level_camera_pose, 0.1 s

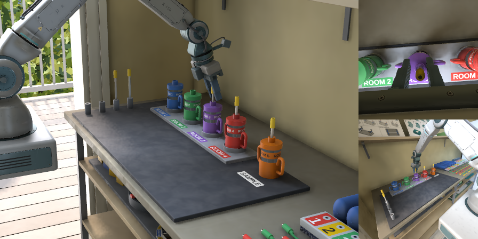R 117 500 1698, 31 94 14, 44 -1 -90, 26. Base. Camera 656, 0 33 95, 100 0 0
R529625675531594514544499410026 B500500500

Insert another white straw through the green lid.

hold
